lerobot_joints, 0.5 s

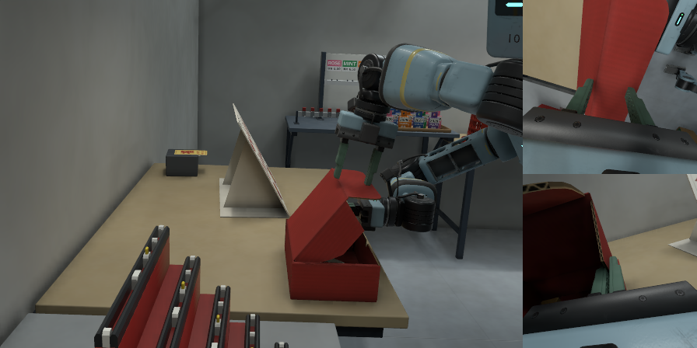R joints 86 32 -84 117 -34 -86 90, 591 -117 112, 100 -7 2, -7 -100 -3, 2. L joints 144 11 -97 81 102 -87 -23, 563 9 220, 19 -1 -98, -98 3 -19, 53. Torso joints 337. Base. Camera 790 1085 484, -4 -97 -24, -100 3 4
{"right_j1.pos": 85.6, "right_j2.pos": 32.2, "right_j3.pos": -83.6, "right_j4.pos": 116.8, "right_j5.pos": -34.4, "right_j6.pos": -86.3, "right_j7.pos": 90.5, "right_grip.pos": 2, "left_j1.pos": 143.6, "left_j2.pos": 10.9, "left_j3.pos": -97.1, "left_j4.pos": 80.8, "left_j5.pos": 101.6, "left_j6.pos": -86.6, "left_j7.pos": -22.9, "left_grip.pos": 49, "t1.pos": 337.0, "forward.pos": 0.0, "left.pos": 0.0, "turn_left.pos": 0.0}

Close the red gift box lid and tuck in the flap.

{"right_j1.pos": 85.6, "right_j2.pos": 32.4, "right_j3.pos": -83.5, "right_j4.pos": 116.9, "right_j5.pos": -34.4, "right_j6.pos": -86.0, "right_j7.pos": 90.6, "right_grip.pos": 0, "left_j1.pos": 141.5, "left_j2.pos": 10.9, "left_j3.pos": -99.2, "left_j4.pos": 81.4, "left_j5.pos": 97.2, "left_j6.pos": -82.7, "left_j7.pos": -22.4, "left_grip.pos": 43, "t1.pos": 336.8, "forward.pos": 0.1, "left.pos": 0.0, "turn_left.pos": 0.0}
